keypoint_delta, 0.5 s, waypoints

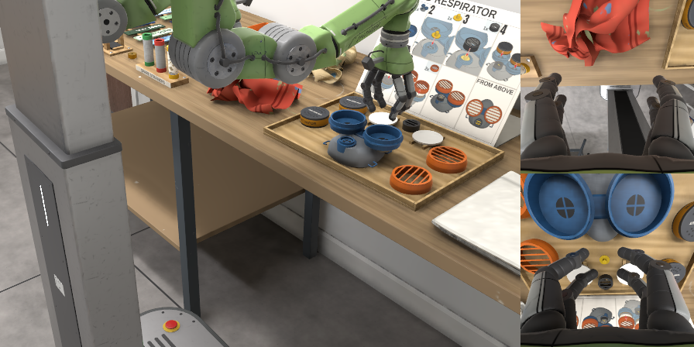R 285 627 1358, -1 100 -1, -66 0 75, 41, tips 18 -33 147, 18 23 147, -18 23 147, -18 -23 147. L -88 570 1526, 0 100 0, 61 0 -79, 126, tips 18 74 147, 18 -74 147, -18 -74 147, -18 74 147. Base. Camera 716, 0 51 86, 100 0 0

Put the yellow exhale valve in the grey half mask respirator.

R515534505485501521519501482t500512500i500495500m500495500r500505500 L500500500 B500500500
